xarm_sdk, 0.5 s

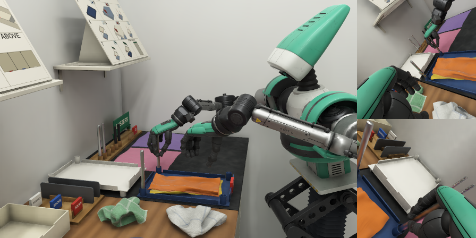R 593 -116 92, 15 2 -99, 99 7 15, 2, tips 16 36 124, 24 50 125, 6 56 125, -10 43 58, -21 42 52. L 470 256 210, 14 -21 -97, -57 78 -26, 41, tips 15 -19 124, 21 -75 125, 4 -75 125, -13 -75 122, -28 -77 110. Base. Camera 582 1177 556, -5 -97 -25, -100 5 0
right.set_servo_cartesian([592.5, -115.7, 92.1, 171.2, -0.6, 94.3])
right.set_gripper_position(16)
right.move_thumb(16.3, 36.3, 124.0)
right.move_index(23.8, 50.2, 125.0)
right.move_middle(6.0, 56.1, 125.5)
right.move_ring(-9.8, 42.9, 57.5)
right.move_little(-21.3, 41.5, 52.1)
left.set_servo_cartesian([469.5, 255.6, 210.3, -165.2, -0.7, -143.7])
left.set_gripper_position(365)
left.move_thumb(15.3, -18.6, 124.3)
left.move_index(21.0, -74.6, 125.3)
left.move_middle(4.1, -74.9, 125.4)
left.move_ring(-12.7, -75.5, 121.9)
left.move_little(-27.6, -77.2, 109.6)
base.move(0.0, 0.0, 0.0)

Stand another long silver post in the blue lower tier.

right.set_servo_cartesian([592.7, -117.3, 70.0, 171.7, -0.6, 94.3])
right.set_gripper_position(0)
right.move_thumb(15.2, 43.3, 122.0)
right.move_index(22.8, 48.2, 124.0)
right.move_middle(5.9, 51.2, 123.6)
right.move_ring(-9.9, 43.0, 57.4)
right.move_little(-20.9, 41.6, 52.3)
left.set_servo_cartesian([471.2, 255.2, 209.4, -165.3, -0.7, -143.7])
left.set_gripper_position(367)
left.move_thumb(15.0, -18.8, 124.3)
left.move_index(20.9, -74.1, 125.3)
left.move_ring(-12.6, -74.9, 121.8)
left.move_little(-27.6, -77.0, 109.6)
